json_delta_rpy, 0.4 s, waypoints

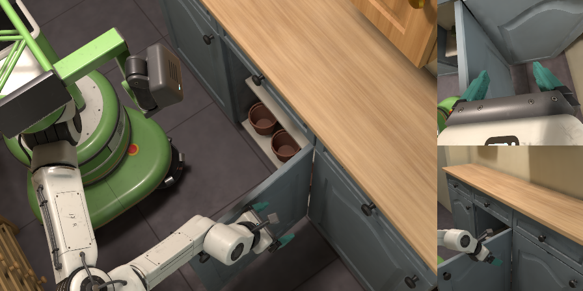R 699 319 286, -7 67 -74, 100 3 -7, 94. Camera 1064 76 1793, -38 15 -91, 56 82 -10

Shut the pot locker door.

{"arm": {"position": {"x": 0.2, "y": 0.0, "z": 1.9}, "rotation": {"roll": 0.0, "pitch": 0.0, "yaw": -0.1}}}
